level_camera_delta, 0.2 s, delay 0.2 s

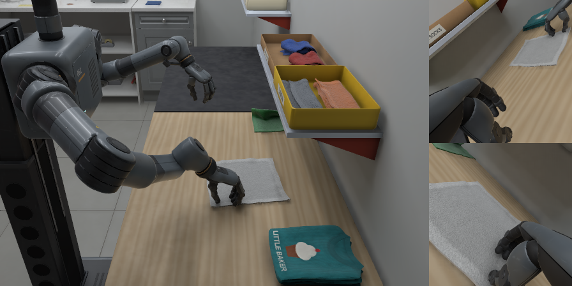R 36 763 947, 2 100 0, 97 -2 24, 30, tips 17 24 124, 26 70 124, 6 70 125, -15 69 121. L -53 642 1423, 3 100 -2, -90 3 43, 29, tips 17 -24 123, 26 -69 125, 6 -69 124, -15 -70 121. Base. Camera 782, 0 51 86, 100 0 0

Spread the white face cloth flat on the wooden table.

R466502484500507500503t499497501i500500500m500499500r500499500 L500500500500500500501t500500500i500500500m500501500r500500500 B500500500
